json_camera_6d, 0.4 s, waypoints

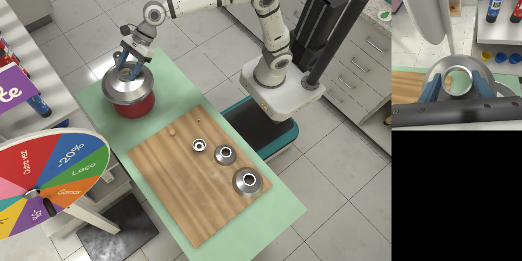R -246 -205 1059, -50 78 38, -74 -61 29, 56. Base. Camera 1274, 0 -43 -90
{"arm": {"position": [-0.246, -0.205, 1.059], "rotation": [-0.457, 0.132, -0.880, -0.738, -0.607, 0.293], "gripper": 0.056}, "base": [0.000, 0.000, 0.000]}

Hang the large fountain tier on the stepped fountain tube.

{"arm": {"position": [-0.284, -0.290, 1.087], "rotation": [-0.519, 0.070, -0.852, -0.637, -0.696, 0.331], "gripper": 0.043}, "base": [0.000, 0.000, -0.001]}
